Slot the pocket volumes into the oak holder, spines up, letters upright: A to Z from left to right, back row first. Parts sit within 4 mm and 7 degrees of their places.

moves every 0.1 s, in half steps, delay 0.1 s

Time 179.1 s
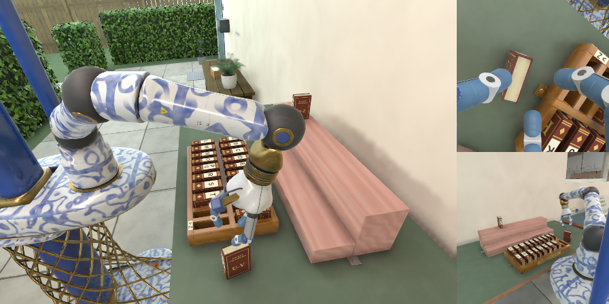C534 R495603330465593512491484598044t500470646i526515647m474515646e439536343

R469502479547568500500
R468504481545570501500
R469508482547572503500
R469512482545572504500
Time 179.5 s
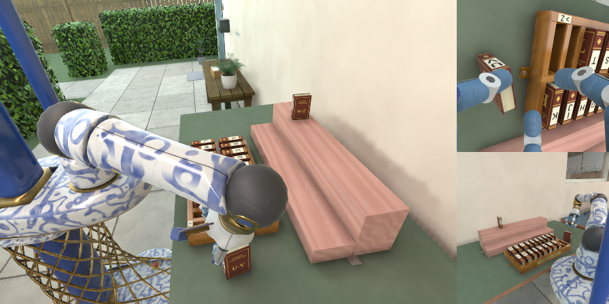C534 R489603327483580557539452579044t500470646i526515647m474515646e428545330

R468514484544572503500
R469516485545574504500
R468516486546574508500e384520459
R469520488549572511500
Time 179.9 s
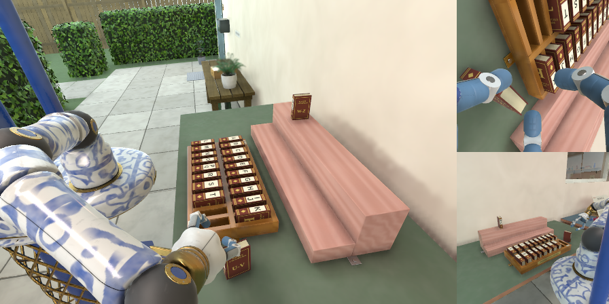C534 R484605324521556580571435527044t500470646i526515647m474515646e405548320

R471524489552572511500
R472530491555572517500
R473532492560570523500
R480536494564568527500
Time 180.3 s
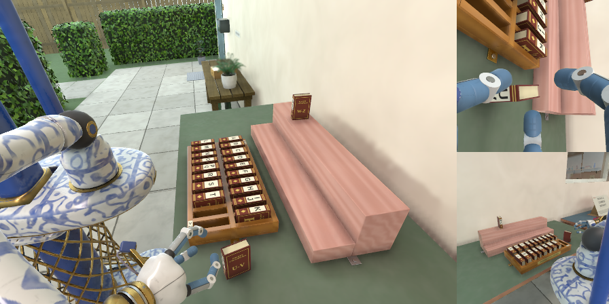C534 R479610321559529575575447461044t500470646i526515647m474515646e382553317

R486540497566564529500
R498540504560554529500
R511540509550542527500
R518532510532526516500
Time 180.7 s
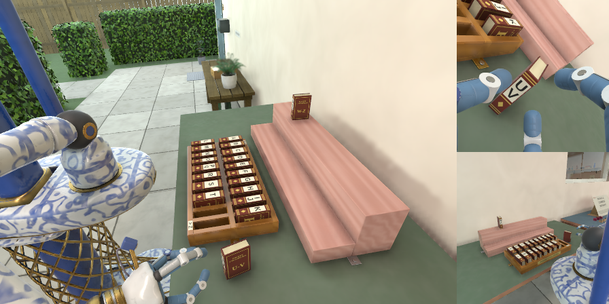C534 R477616320582515555557485419044t500470646i526515647m474515646e371556318

R520520509513510507500
R513510505
hold
R500500503
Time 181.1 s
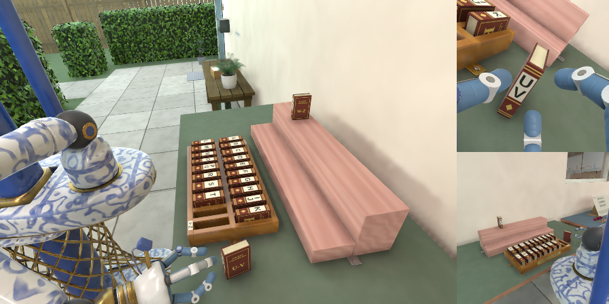C534 R481622322587514547547502412044t500470646i526515647m474515646e371559317

hold
R501500501500502500500
R510506505500506500500
R521514508500508500500
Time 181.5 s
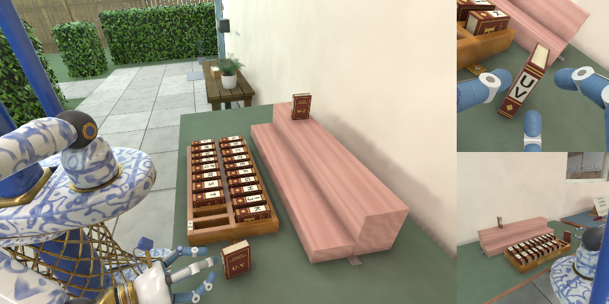C534 R482622322588514546546502411044t500470646i526515647m474515646e370560317

R534520512500506500500
R539522515t500502500i497498500m502499500
R532518511t500508500i492495500m507497500
R521510505t500512500i489494500m510495500
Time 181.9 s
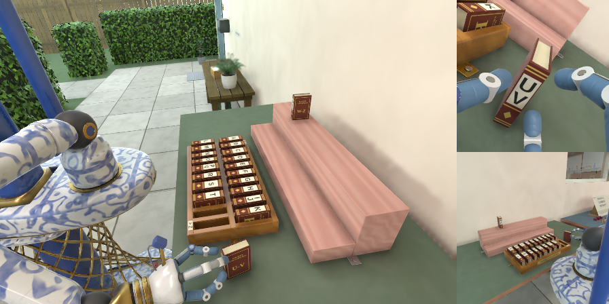C534 R488626324589514543543502410043t500470646i526515647m474515646e373564316

R510504502t500508500i496498499m507496500
Rt500504498i494496497m505496498
Rt500510494i487490492m512491493
Rt500517490i480486487m519487487
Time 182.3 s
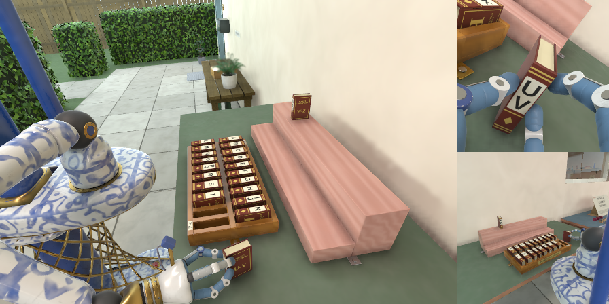C534 R491627325589514543543502410027t500477647i517511646m482512646e375566316

Ri485488490m516488490
Rt500520491i490488494m509488494
R497498500i495487496m503488497
R493490498499500501500t500519492i496486496m502487497
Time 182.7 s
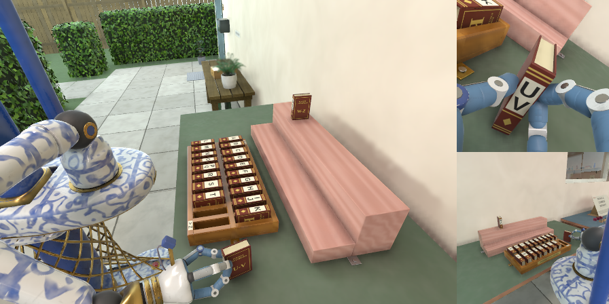C534 R491627325589514543543502410015t500478646i507510642m492510642e375566316

R487480498498498507500i497485495m502486496
R484464504494496520500
R481452512489496532500
R484442529486494546500t500521490i499485495m501486496
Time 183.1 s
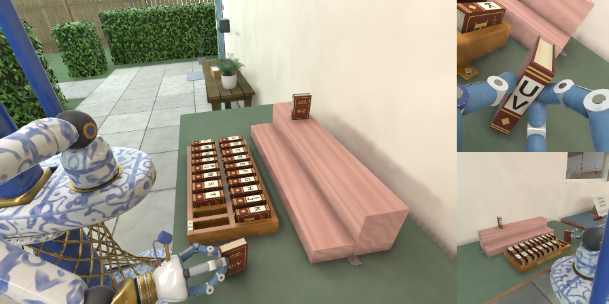C534 R488623325587521543544503410015t500477647i507509643m492509642e375556317

R487438548483494555500
R493442562479496559500i500485496m499486497
R495450571477498560500
R499458575479502562500i502484496m498485496
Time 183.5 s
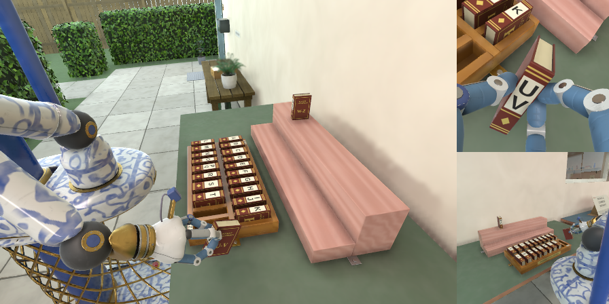C534 R485611334571558540544508411015t500477647i507509643m492509642e387519334

R502464578477506563500
R505472581476510562500
R505482581476514562500
R505494575477518563500t500522489m497485497
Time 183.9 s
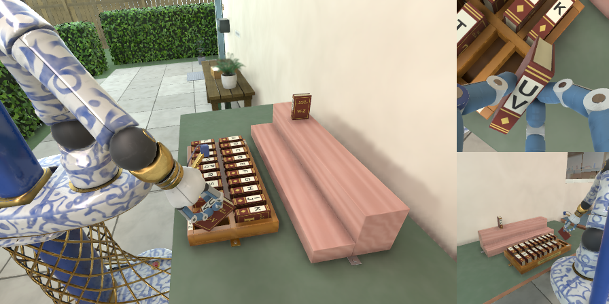C534 R484604351538589525535511407015t500476647i508508643m491508642e405497366

R508506567479520562500
R508520553482520553500t500520491i489490491m510491492
R507532537485516542500
R505532520491510525500
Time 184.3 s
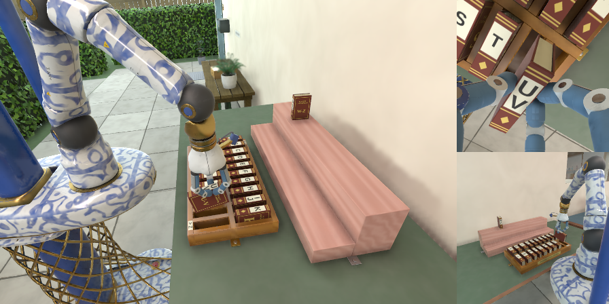C534 R484606365498600508517508402015t500476647i507508643m491508642e420497378

R500526508495504513500i492488492m508489493e530518491
R497514503
hold
hold
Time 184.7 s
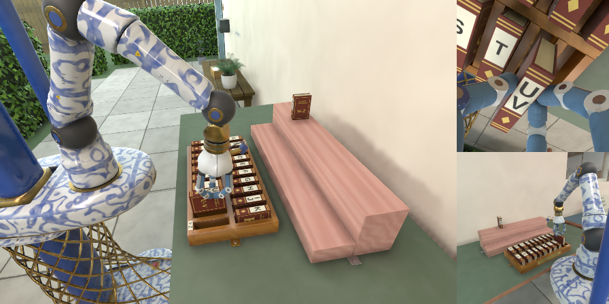C534 R484611368486599503511505401015t500477646i506509642m493509642e428501377

hold
R503510497504500504500
R504520496508498509500
R503522497
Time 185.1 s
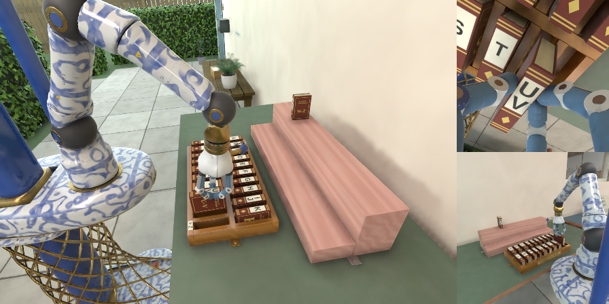C534 R484612368485599504511506401015t500477646i506509642m493509642e429502377

R500524500i493487493m507488493
R500532500
R500540500t500515494i494490495m507492495
R500536500t500505498i498497498m502497498
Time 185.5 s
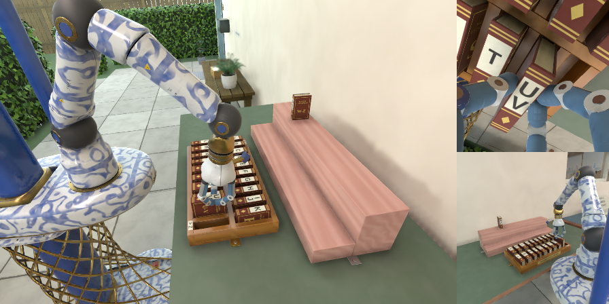C534 R485620367482598507512509401015t500477646i506509642m493509642e434507374

R499528501t500499500i501500500m499500500
R500514500499500501500
hold
hold
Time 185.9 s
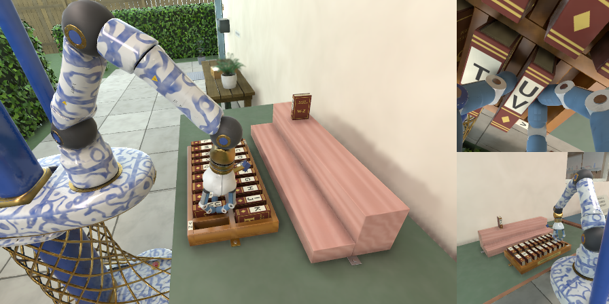C534 R485625367481598506512508401018t500475647i507510642m492510642e437509373

hold
Rt500498499i503502500m497502500
Rt500497499i504502500m496502500
hold
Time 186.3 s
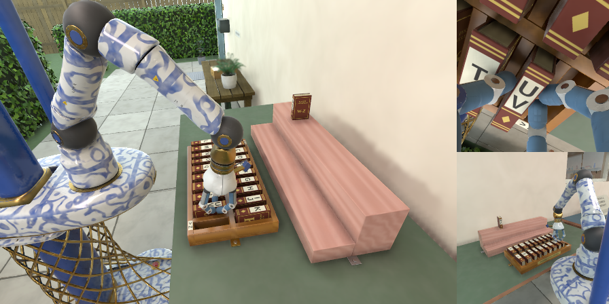C534 R485625367482598506512508401022t500473646i509511642m490511642e436509373

Ri501501500m499501500
hold
R500498500t500500501
R500490500501500499500t500493501i511503503m490503503
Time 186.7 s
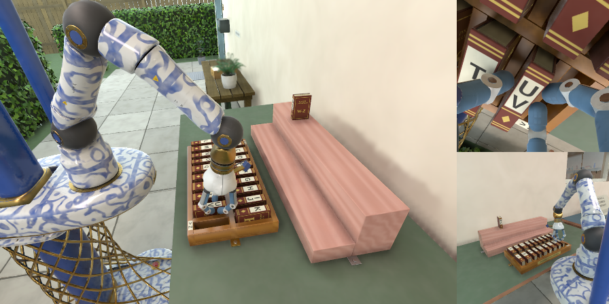C534 R485624367482598506512508401024t500472646i510512642m488512642e436509373

R499480499502500496500i514503504m487503504
R500462503500500486500i513503503m488503503
R504440510501500475500t500498500i508502502m493502502
R511422526502502465500t500501500i505501501m496501501
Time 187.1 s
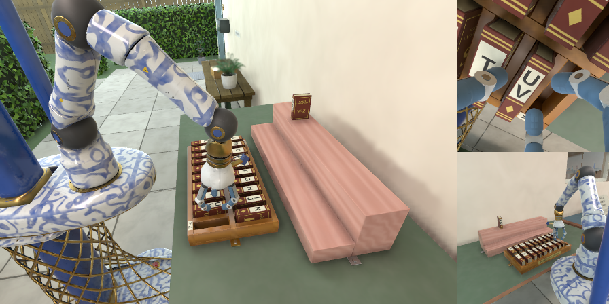C534 R485618368489599507513508401044t500466647i523515646m476515645e432505374

R524410546505502456500t500503500
R536410565506502453500
R545416576506502453500m499500500
R551426583506502453500
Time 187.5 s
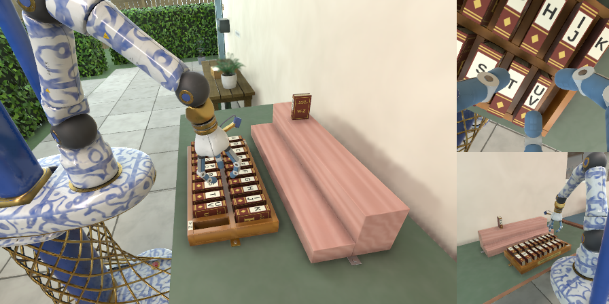C534 R492599379522597510514507401046t500468647i527516646m474516646e414493384

R554434589505502456500
R560442595505500456500
R562450598505500456500
R556462591505502462500
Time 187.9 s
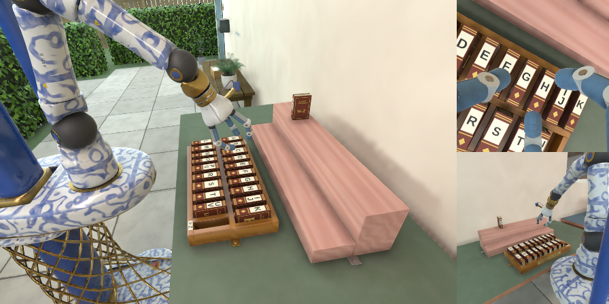C534 R505584400553584512515505401046t500469647i527516646m473516646e403489394

R546472575504502469500
R541482561504500475500
R539486559502500476500
R537488559502500476500
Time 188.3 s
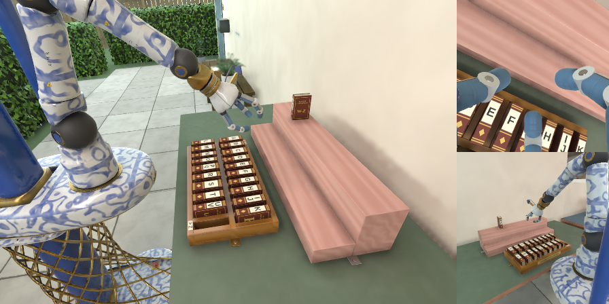C534 R517578416572568513515504401046t500469647i527516646m473516646e405489398

R534490559502500479500
R534492553502502479500e526508530
R534494550502502479500e527510532
R542496565502500473500
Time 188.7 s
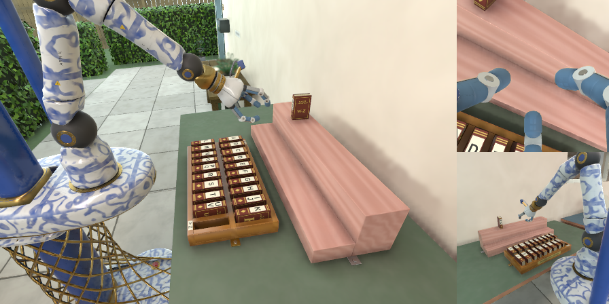C534 R523576427581557514515504401046t500469647i527516646m473516646e409490402

R558502588504500463500
R569512602504502458500
R571522604504502455500
R564530588504502455500
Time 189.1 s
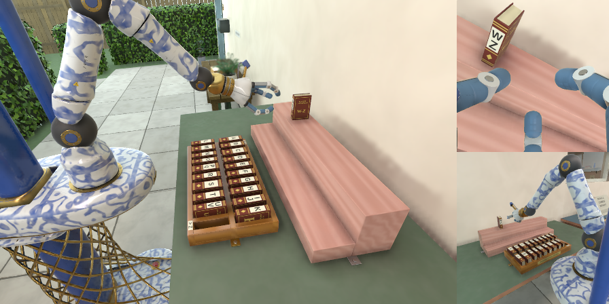C534 R537576447593533514514502401046t500469647i527516646m473516646e423497411

R555538569504502460500
R541536546504500472500
R525528523502500484500
R513516507500500492500
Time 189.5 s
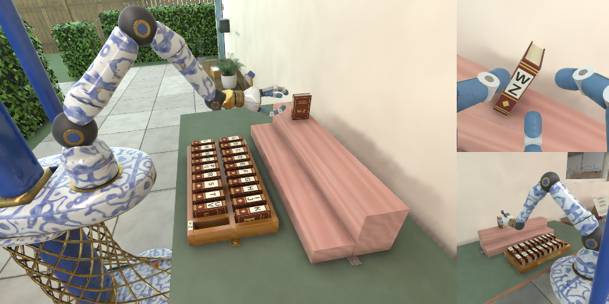C534 R548583460599508513513501401046t500469647i527516646m473516646e443514424

R506508503
hold
hold
R501500499
R511506500500504500500
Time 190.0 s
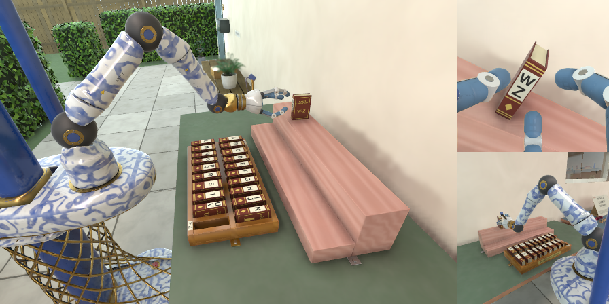C534 R549584461599507514514501401046t500469647i527516646m473516646e444516425

R525512501500506500500
R537520501500504500500
R542522498t500503500i498499500m502499500
R534516498t500509500i493496500m506496500
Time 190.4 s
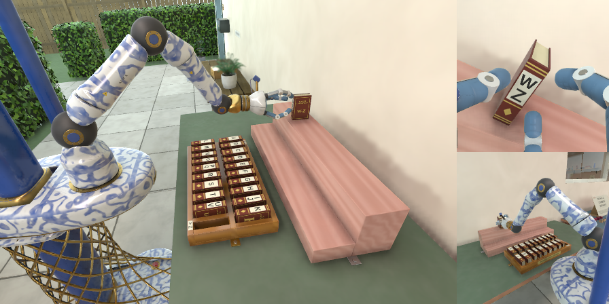C534 R555587461599507510510501401046t500469647i527516646m473516646e449522427

R520508498t500512500i490494500m509494500
R507502499t500503500i498499500m502499500
R501500499t500506497i493495497m507496497
Rt500514493i484489491m516489491
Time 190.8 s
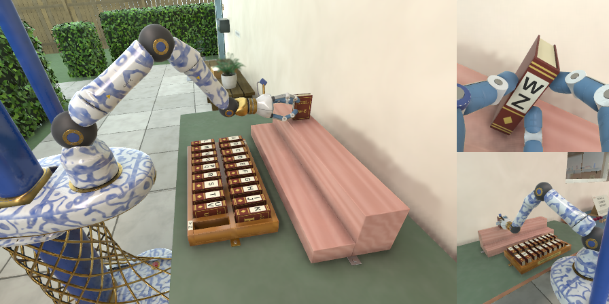C534 R559589461599507511511501401034t500475647i521513647m479513647e451524427

R500500500t500521489i476485485m524485485
Rt500521489i482486488m518486489
Rt500524488i489485492m511485492
R499498499t500523489i495484495m505484495
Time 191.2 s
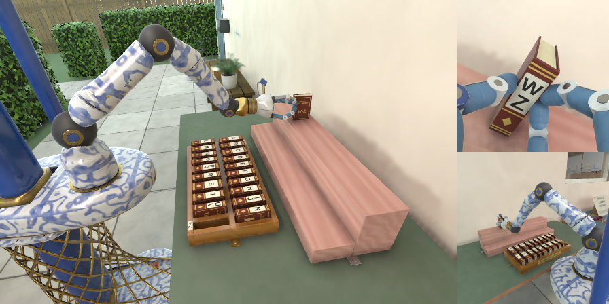C534 R559589461599507511511501401017t500477646i507511641m493511641e451524427

R494488497501500504500t500522490i489486492m511487492
R487476493500500508500
R472468474498500521500
R457466452496498534500
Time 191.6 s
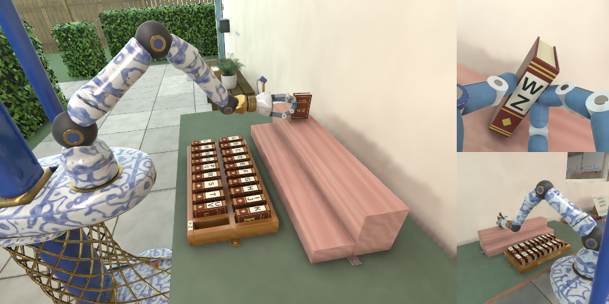C534 R558587460599510511511501401017t500477646i506511642m493511641e449521425

R441472426496498542500
R430480409496498548500
R426488399496498548500
R425494395497498547500
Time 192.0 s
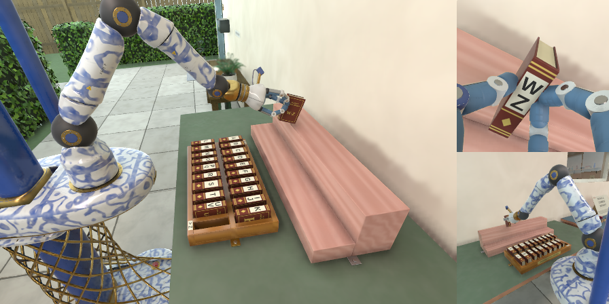C534 R546582445592539511512501401016t500477646i506511642m493511641e433503414

R425498392497498544500
R427502390496498542500
R427506390496500542500
R428510389496500542500
